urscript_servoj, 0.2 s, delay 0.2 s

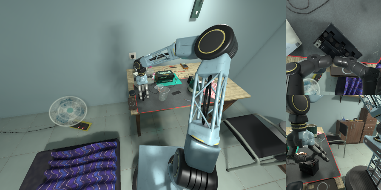R joints 15 41 51 101 -36 57 -145, 671 240 846, -2 0 -100, -96 -27 2, 1, tips 0 -15 158, 30 114 166, 0 10 160, -30 114 166. Torso joints 348. Base. Head 2 48. Camera 19 206 1498, 67 2 -74, 3 -100 0
servoj([0.2566, 0.7080, 0.8865, 1.7696, -0.6339, 1.0017, -2.5361])
rq_move(253)
set_thumb([0.000, -0.015, 0.158])
set_index([0.030, 0.114, 0.166])
set_middle([0.000, 0.010, 0.160])
set_ring([-0.030, 0.114, 0.166])
set_torso([0.348])
set_base([0.000, 0.000, 0.0000])
set_head([0.0339, 0.8393])

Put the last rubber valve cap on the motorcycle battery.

servoj([0.2565, 0.7087, 0.8867, 1.7691, -0.6333, 1.0029, -2.5367])
rq_move(255)
set_thumb([0.000, -0.012, 0.157])
set_index([0.030, 0.108, 0.170])
set_middle([0.000, 0.007, 0.159])
set_ring([-0.030, 0.108, 0.170])
set_base([0.000, 0.000, 0.0002])
set_head([0.0353, 0.8392])
